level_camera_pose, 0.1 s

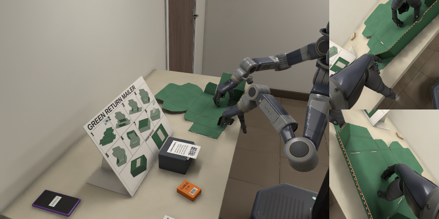R 304 724 1253, 0 100 0, -99 0 -11, 39, tips 15 20 124, 24 74 126, 7 74 125, -10 40 66, -22 39 60. L 300 714 1018, 7 100 -6, 77 -9 -64, 71, tips 15 12 123, 15 -105 124, 6 -44 74, -10 -41 66, -22 -39 59. Base. Camera 742, -1 51 86, 100 2 0
R576681563500600500401500489039t500500500i500500500m500500500r500500500l500500500 L575679505507600494577491436071t500500500i500500500m500500500r500500500l500500500 B500500500

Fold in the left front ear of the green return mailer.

R576685563500600500401500489048t502494501i500505500m500502501 L572678510505600495575492434071t500499500i501500500
